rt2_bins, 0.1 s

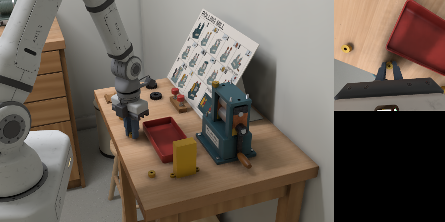R 334 287 866, 0 0 -100, 73 -69 0, 18. Base. Camera 396 -794 1551, 4 87 -49, 100 -6 -3

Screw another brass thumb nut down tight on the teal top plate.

0 128 129 135 128 128 130 254 128 128 128
